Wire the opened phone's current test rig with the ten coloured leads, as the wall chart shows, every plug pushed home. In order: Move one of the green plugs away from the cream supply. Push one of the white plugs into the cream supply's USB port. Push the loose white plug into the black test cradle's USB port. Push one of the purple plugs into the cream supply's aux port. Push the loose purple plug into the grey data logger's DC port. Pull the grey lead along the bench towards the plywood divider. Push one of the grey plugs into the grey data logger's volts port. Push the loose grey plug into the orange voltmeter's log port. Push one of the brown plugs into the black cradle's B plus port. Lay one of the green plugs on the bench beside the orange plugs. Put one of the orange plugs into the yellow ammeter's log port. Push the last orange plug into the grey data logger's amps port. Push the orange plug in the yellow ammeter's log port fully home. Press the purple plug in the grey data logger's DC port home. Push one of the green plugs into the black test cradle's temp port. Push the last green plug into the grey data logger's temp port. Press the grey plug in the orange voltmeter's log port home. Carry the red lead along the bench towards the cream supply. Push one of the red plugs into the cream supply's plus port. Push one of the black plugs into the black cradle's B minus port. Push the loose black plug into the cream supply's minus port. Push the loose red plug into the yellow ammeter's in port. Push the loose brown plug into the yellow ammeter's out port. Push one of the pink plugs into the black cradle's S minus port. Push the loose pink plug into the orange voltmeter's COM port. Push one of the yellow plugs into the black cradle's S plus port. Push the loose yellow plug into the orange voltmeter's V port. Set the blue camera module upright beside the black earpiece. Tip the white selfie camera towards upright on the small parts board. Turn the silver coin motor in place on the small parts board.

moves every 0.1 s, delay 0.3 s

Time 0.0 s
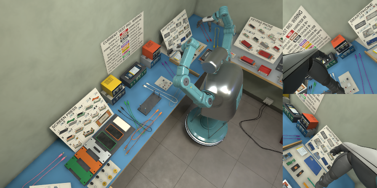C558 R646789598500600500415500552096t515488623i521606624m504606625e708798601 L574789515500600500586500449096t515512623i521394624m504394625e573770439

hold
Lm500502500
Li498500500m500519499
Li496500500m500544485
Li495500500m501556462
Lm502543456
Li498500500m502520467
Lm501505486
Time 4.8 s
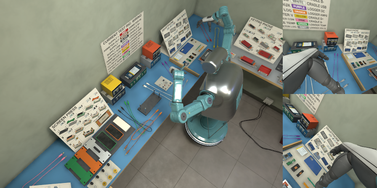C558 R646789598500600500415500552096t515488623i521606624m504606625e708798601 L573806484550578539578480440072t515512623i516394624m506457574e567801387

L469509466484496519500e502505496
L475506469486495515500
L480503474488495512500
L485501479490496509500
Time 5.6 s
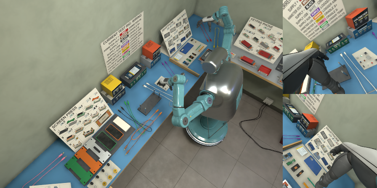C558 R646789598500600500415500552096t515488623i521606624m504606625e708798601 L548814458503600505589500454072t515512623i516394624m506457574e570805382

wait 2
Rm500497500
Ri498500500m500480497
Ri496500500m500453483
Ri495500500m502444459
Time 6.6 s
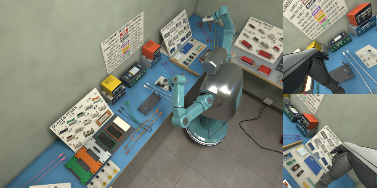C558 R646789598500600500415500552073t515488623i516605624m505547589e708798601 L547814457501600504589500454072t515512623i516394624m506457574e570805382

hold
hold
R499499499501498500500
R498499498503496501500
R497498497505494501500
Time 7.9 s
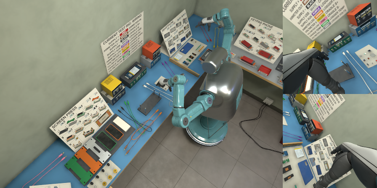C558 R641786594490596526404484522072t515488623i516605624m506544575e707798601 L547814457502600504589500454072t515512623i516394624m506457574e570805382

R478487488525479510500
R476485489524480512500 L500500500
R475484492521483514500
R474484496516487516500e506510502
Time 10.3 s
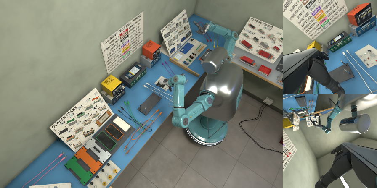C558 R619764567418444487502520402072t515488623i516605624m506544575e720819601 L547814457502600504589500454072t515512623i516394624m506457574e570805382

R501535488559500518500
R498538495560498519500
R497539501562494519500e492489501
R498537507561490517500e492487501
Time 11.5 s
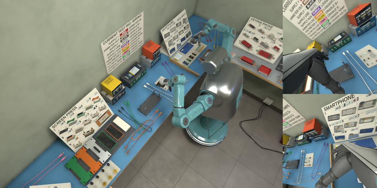C558 R623808567468560427443549566072t515488623i516605624m506544575e711809603 L547814457502600504589500454072t515512623i516394624m506457574e570805382

R503508520529487497500
R503505519526488497500
R503503518523489496500
R503502517521491496500
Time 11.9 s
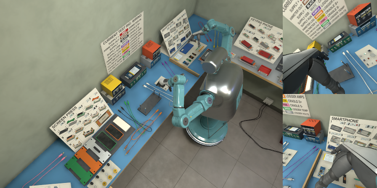C558 R624813576481586452431523569072t515488623i516605624m506544575e708807604 L547814457502600504589500454072t515512623i516394624m506457574e570805382

R503501515518493496500
R503500513516493496500
R503499511513494496500
R502499509510496497500
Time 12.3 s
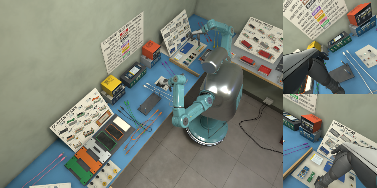C558 R626815584491597479423507563072t515488623i516605624m506544575e706805604 L547814457502600504589500454072t515512623i516394624m506457574e570805382

R502499506508497498500
R501500504506498498500e496500501
R501500503e497502501
R500500501
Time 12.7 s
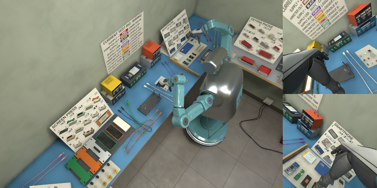C558 R627814588497600494419501558072t515488623i516605624m506544575e705805604 L547814457502600504589500454072t515512623i516394624m506457574e570805382

R500500500500500500500
hold
hold
Rt500503501i499497501 L493505499500498500500t500497501i500503501
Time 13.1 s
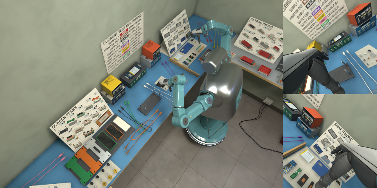C558 R627814589498600497418500558072t515488623i516605624m506544575e704805604 L547814457502600504589500454072t515512623i516394624m506457574e570805382

Rt500508501i499492501 L483510497501495500500t500491501i500508501
Rt500511501i500489501 L470517495503490500500t500489501i500511501
Rt500512501i500489501 L459522493504487500500t500488500i500512500
Rt500512500i500488500 L450528491505484499500t499489500i499513500
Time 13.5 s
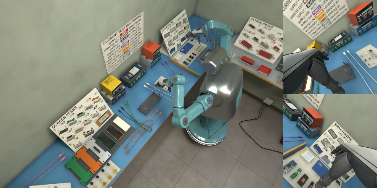C558 R628814589498600497418500558067t515491624i515602625m506544575e704805604 L544816456501600504590500457067t515509624i516398625m506457574e570806381

Rt500512500i500487500 L445531490505482500500t499488500i499514500
Rt500511500i500489500 L443532490505482500500t500486500i500514500
Rt500512500i500488500 L443532491505482501500t500487500i500513500
Rt500511500i500488500 L443532491506481501500t500489500i500512500
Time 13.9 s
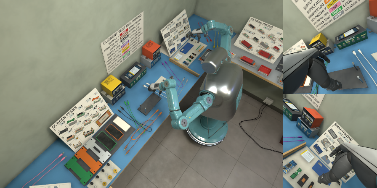C558 R627814589498600497418500558044t515506625i515586625m506544575e704805604 L524827453501599511598501479044t515495624i515415625m506457574e569812380

Rt500509500i500488500 L443532491506481501500t500491500i500511500e491503510
Rt500509500 L443532490505481501500t500491500i500510500
Rt500509500i500494500 L444531490505482501500t500491500i500505500
Rt500502499i500496499m500500499 L448530491505483501500t500498500i500501500
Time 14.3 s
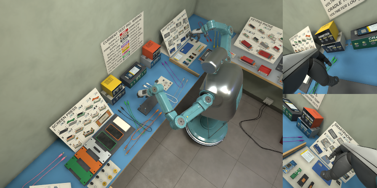C558 R627814589498600497418500558024t515519625i515572626m506544575e704805604 L500841449498598518600501505022t515480624i515430625m506457574e566815384

Rt501513497i502483496m500500497 L453527493505485501500t501492498i501510498m500500499
Rt500503500i500498500m500500499 L465520495504488501500t500499500i500502500m500500501
Rt501510498i501492498m500500499 L477513497502492501500t501495499i501504499m500499500
Rt499497501i498507502m500500502 L488506499501496501500t501485496i502512496m500500498
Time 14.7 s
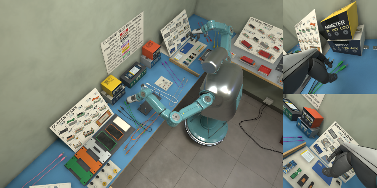C558 R627814589498600497418500558012t515526624i516564625m506544574e704805604 L478853446493597524596500529012t515473624i515436625m506457574e559817392

Ri499505501 Lt500501500i500499500m500499500
Rt499496501 Lt500495499i500505499m500500499
Lt499507503i498491503m500500502
L500500501
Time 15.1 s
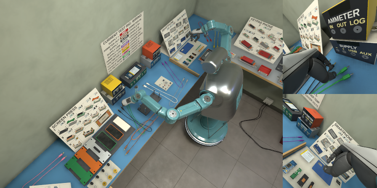C558 R627814589498600497418500558008t515530624i515563625m506544574e704805604 L472856445491596525593500536000t516463622i517446623m506456573e557818396

L501502507497501499500
L503504515493502497500
L505506526489503496500
L506508533487503496500
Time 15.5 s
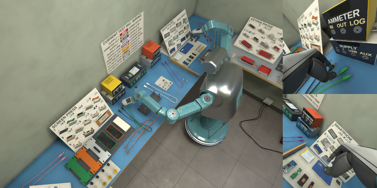C558 R627814589498600497418500558011t515528624i515565625m506544575e704805604 L472857446491597524593500536008t515470625i515438625m506456575e557817397

L505511531488503496500
L503512524491502496500
L502512514495501498500
L501512506498501499500
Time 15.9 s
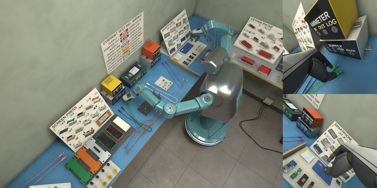C558 R627814589498600497418500558011t515528624i515565625m506544575e704805604 L474860457497600508595500532008t515470625i515437626m506456575e552816410

L500510498
L500507493
L501504489
L502501487
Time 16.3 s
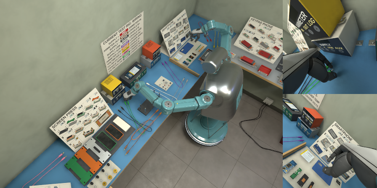C558 R627814589498600497418500558011t515528624i515565625m506544575e704805604 L475865460500600503595499530008t515470625i515437626m506456575e551817414

L502500487i500499500
L502500489
L501500493
hold
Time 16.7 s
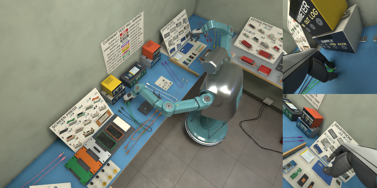C558 R627814589498600497418500558011t515528624i515565625m506544575e704805604 L475866455500600503595499530008t515470625i515437625m506456575e552818410

hold
hold
L500502500
L500503500
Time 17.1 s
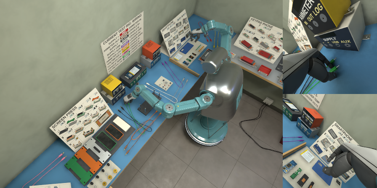C558 R628814589498600497418500558011t515528624i515565625m506544575e704805604 L476866454500600504595499530008t515470625i515437625m506456575e553818408

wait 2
Lt500493499i500505500
hold
Li500506500
Lt500496500i501507499
Lt500497500i501508499
Lt501499499i501506498m500500499
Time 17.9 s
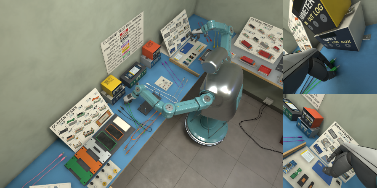C558 R628814589498600497418500558011t515528624i515565625m506544575e704805604 L475866454499600504595500530002t515464624i515439626m506456575e553818408

Lt501491497i502512496m500500497
Lt502485494i503518493
Lt502482493i503518493m500500497
Lt502482493m500500497
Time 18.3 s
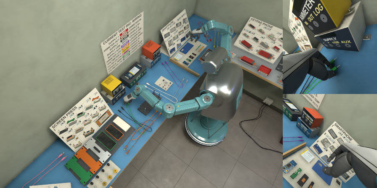C558 R628814589498600497418500558011t515528624i515565625m506544575e704805604 L475866454499600504595500530000t515464624i516443626m506456573e553818408

Lm500500497
Li503518493m500500497
L500499500m500500497
L500494500
L502486497500499500500m500500497
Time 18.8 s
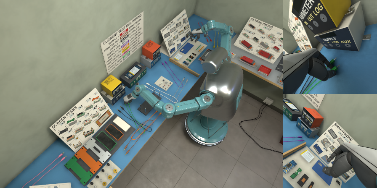C558 R628814589498600497418500558011t515528624i515565625m506544575e704805604 L476866454499600504595500530000t515463624i516443626m506456570e553818408

L504481492500497500500
L508484481500494500500e505491487
L513492469500491500500m500500497
R500500500 L514500466500490500500
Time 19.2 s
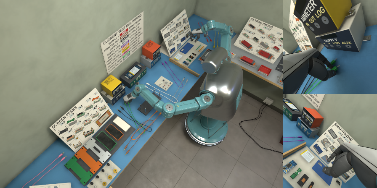C558 R627814589498600497418500558011t515528624i515565625m506544575e704805604 L476862453499600503595499531000t515463624i516443626m506456566e553816407

L510508474500491500500
L504513487499494500500
L500513497
L499512503
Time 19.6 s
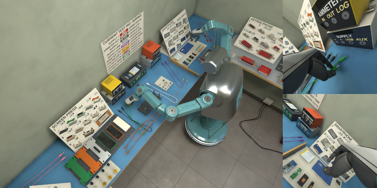C558 R628814589498600497418500558011t515528624i515565625m506544575e704805604 L481860441499600504590500543000t515463624i516443626m507456564e557816398

L498510505
L498507504
hold
hold
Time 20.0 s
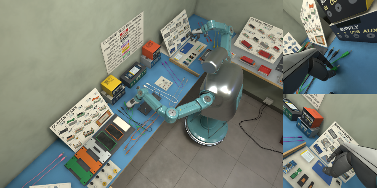C558 R627814589498600497418500558011t515528624i515565625m506544575e704805604 L481865440499600503589500546000t515463624i516443626m507456563e556818398

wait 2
Lt501491497i502509497
Lt500501500i500501500
Li500499500
Lt500501500i499498500
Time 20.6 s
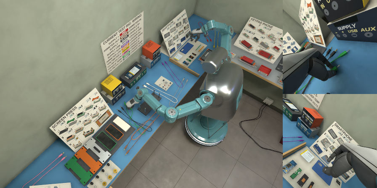C558 R628814589498600497418500558011t515528624i515565625m506544575e704805604 L481866440498600503589500546000t515463624i516443626m507456563e556818399

Lt500501500i499497500
Lt500502500i499496500
Lt500506500i499492500m500500503
Lt500507500i499491500m500501504
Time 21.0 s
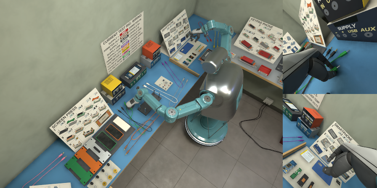C558 R628814589498600497418500558011t515528624i515565625m506544575e704805604 L481866441498600503589500546002t515466624i516442626m507456563e556818399

Lt500504500i499491500m500502505
L500501500m500501506
Lm500500504
Li500498500m500499504
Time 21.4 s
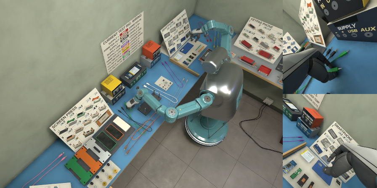C558 R628814589498600497418500558011t515528624i515565625m506544575e704805604 L481866440498600503589500546011t515472624i515434625m507457567e556818399

L501498498t501496499i501502499m500499504
L502493494t501490498i501510498m500499501
L504486491t501484496i502516496m500500497
L507481489t501485496i502516496m500500497
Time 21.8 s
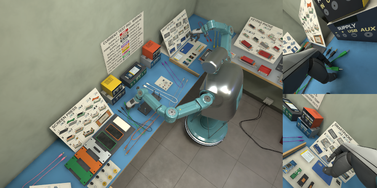C558 R628814589498600497418500558011t515528624i515565625m506544575e704805604 L481866440498600503589500546012t515472624i515431625m507457571e556818398

L507481488t499508502i499494502m499500502
L505484489i498490504m499501503
L503490492m500500502
L502495497t500506501m500500502
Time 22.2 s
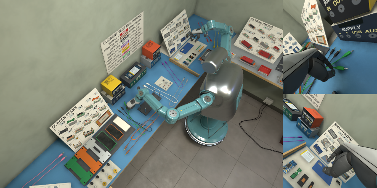C558 R627814589498600497418500558011t515528624i515565625m506544575e704805604 L483860436498600503589500546000t516458621i517446622m507457570e559816394

Li500499500
hold
hold
L498493502
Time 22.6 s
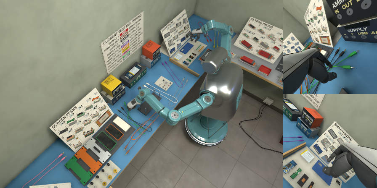C558 R627814589498600497418500558011t515528624i515565625m506544575e704805604 L484856434498600503589500546010t515471624i515435626m506457574e560816393

L496484505501499500500
L497474513502498501500
L501470522503496503500
L513476533506492506500
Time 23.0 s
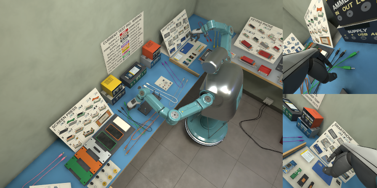C558 R627814589498600497418500558011t515528624i515565625m506544575e704805604 L483853435499600503588500547011t515472624i515435626m506457575e559814394

L525487541509489508500e498492507
L533495546511486509500
L536498549511485509500
L537499551511486510500
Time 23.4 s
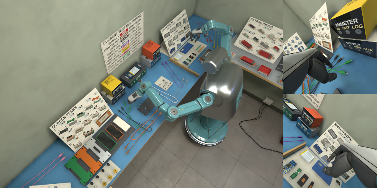C558 R627814589498600497418500558011t515528624i515565625m506544575e704805604 L490843450488598513582502558011t515472624i515435626m506457575e557811399

L537499550512486510500
L535501545511487508500e491496532
L530500540510488507500e494488533
L522500530507491506500e498483527
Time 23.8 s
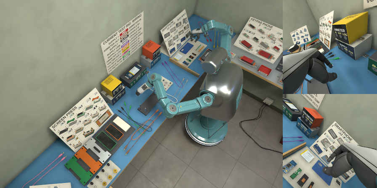C558 R627814589498600497418500558011t515528624i515565625m506544575e704805604 L503842469472593523569503572011t515472624i515435626m506457575e554809407

L514500520505494504500e500486519
L507500509e501491509
hold
hold
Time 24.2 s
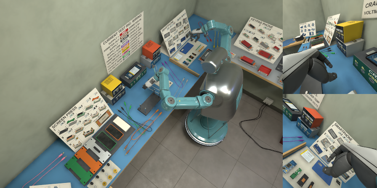C558 R627814589498600497418500558011t515528624i515565625m506544575e704805604 L512842482460587529558500581011t515472624i515435626m506457575e553804418

hold
L500500500t500501500i499497500
Lt500510502i499488502
Lt500521502i499473501
Lt500533500i499469499
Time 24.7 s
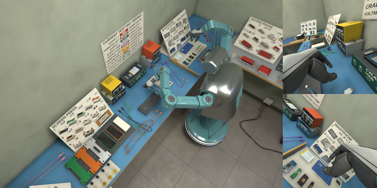C558 R627814589498600497418500558011t515528624i515565625m506544575e704805604 L513842483460587529558500581011t515472624i515435626m506457575e553803419

Lt500532497i500472496
Li501483497
hold
hold
